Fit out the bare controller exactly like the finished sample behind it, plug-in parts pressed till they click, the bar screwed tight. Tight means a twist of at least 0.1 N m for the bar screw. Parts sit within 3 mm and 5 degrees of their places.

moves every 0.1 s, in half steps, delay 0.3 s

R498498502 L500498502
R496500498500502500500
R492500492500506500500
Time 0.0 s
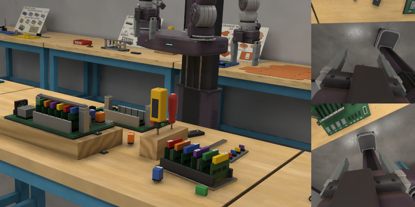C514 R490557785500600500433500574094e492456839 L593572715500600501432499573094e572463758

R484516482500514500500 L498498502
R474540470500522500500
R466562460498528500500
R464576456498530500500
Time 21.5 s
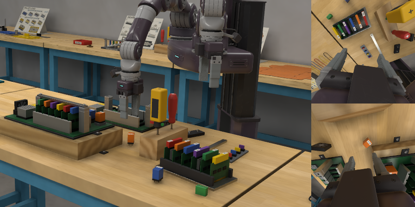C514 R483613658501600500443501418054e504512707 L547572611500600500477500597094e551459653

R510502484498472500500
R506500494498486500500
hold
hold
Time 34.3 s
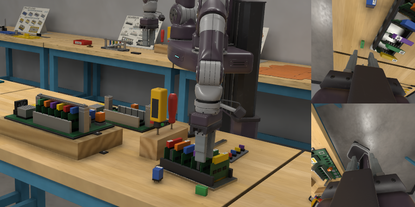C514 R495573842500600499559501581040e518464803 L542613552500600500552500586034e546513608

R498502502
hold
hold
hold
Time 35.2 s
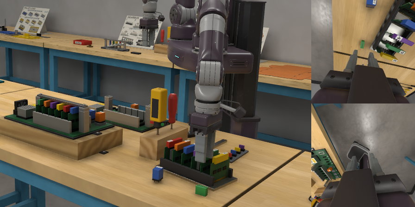C514 R495573842500600500559500581040e518464803 L542613552500600500552500586034e546514608

L500556500
L500556500
L500550500
L500536502
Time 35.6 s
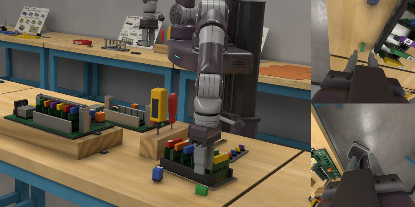C514 R495573842500600500559500581040e518464803 L542623552500600500552500586034e546522606

L500522502
L500510502
hold
hold
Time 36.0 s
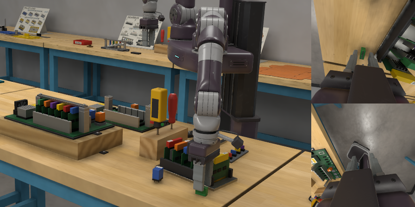C514 R495573842500600500559500581040e518464803 L542633552500600500552500586034e546533606

hold
L500498500
L500498500500500500466
hold
hold
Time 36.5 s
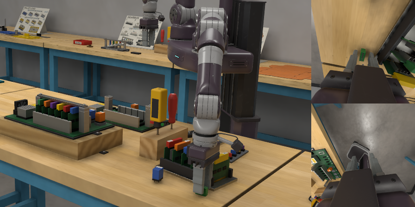C514 R495573842500600500559500581040e518464803 L542635552500600500552500586034e546534606

hold
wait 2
L500482502
L496462506
L484436514500498500500
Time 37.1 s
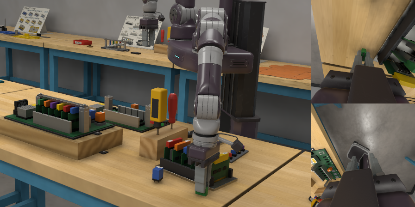C514 R495573842500600500559500581040e518464803 L542635552500600500552500586013e546534606

L470418528500494500500
L450412546502490500500
L432418562502486500500
L422430572502484500500
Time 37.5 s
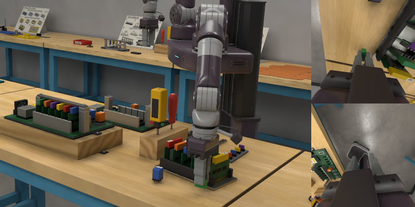C514 R495573842500600500559500581040e518464803 L541628553500600499551501586013e545525606

L418440578502482500500
L418450582502480500500
L418456586504480502500
R502500502 L418462590504480502500
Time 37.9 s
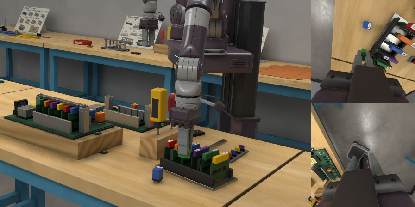C514 R495573842500600500559500581040e518464803 L527611564500600499542501591013e537503613

L420466592502480500500
L422472596502480500500
L424474598502478502500
L426478600502478502500
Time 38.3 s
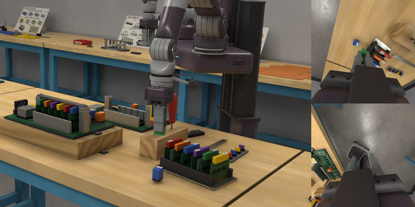C514 R495573842500600500559500581040e518464803 L509601582500600499528501596013e526490623

L428480602502478502500
L432482604502478502500
L436486606502478502500
L438488610504478500500
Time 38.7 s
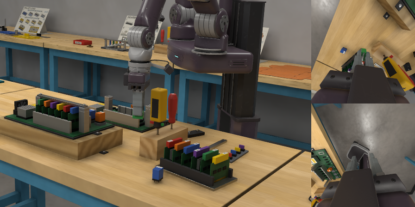C514 R495573842500600500559500581040e518464803 L493596602500600499513501599013e516482636

L441490612504478500500
L447492612502478502500
L449494614502478502500
L453496616504478502500
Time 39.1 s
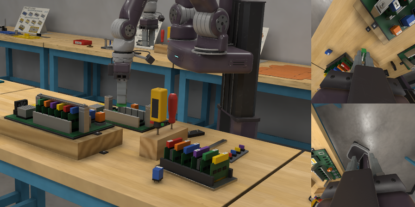C514 R495573842500600500559500581040e518464803 L478593625500600499496501600013e508477650

L459498618504476502500
L463500618502476500500
L465502620502478500500
L469506622502478502500
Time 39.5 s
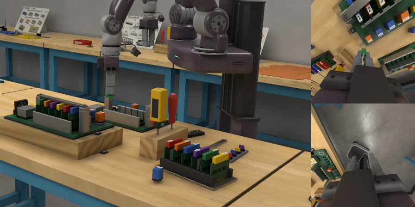C514 R494573843500600500559500581040e518464803 L466591649500600499480501598013e502476665

L473508622502478502500
L477510620504478500500
L479512622504478502500
L485516622502478502500
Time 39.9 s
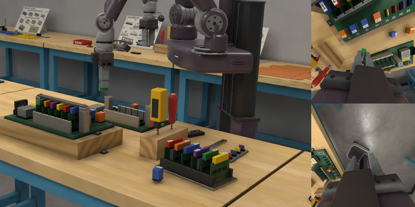C514 R494573843500600500559500581040e518464803 L459592671500600498465502594013e497477680

L487516624502478500500
L491520624504478500500
L495524622504480502500
L499526620502480502500
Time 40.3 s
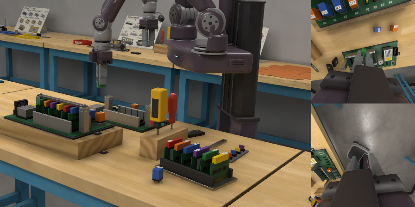C514 R494573843500600500559500581040e518464803 L453595700500600498448502586013e494481695

L501530620502480500500
L505538620502480502500
L507544618504480502500
L509554614504480502500
